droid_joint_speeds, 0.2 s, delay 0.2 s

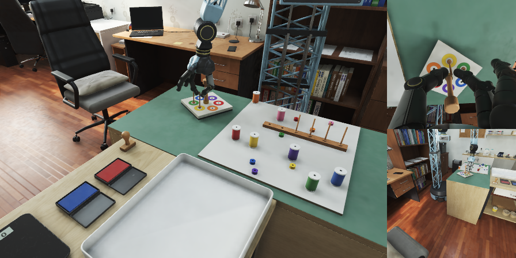R joints 28 63 -15 103 31 16 43, 531 -425 890, -3 -9 -100, -30 -95 9, 11, tips 0 -19 176, 30 97 175, 0 15 178, -30 97 175. Torso joints 758. Base. Camera 1555 -166 1390, -80 -23 -56, -26 96 -2

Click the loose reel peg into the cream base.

[-0.02, -0.07, -0.03, 0.04, -0.01, 0.04, 0.01, 0.92, 0.000, 0.000, 0.000, 0.000, 0.027, -0.020, 0.000, 0.000, 0.000, 0.000, 0.043, -0.035, 0.000, 0.000, 0.000, 0.00]
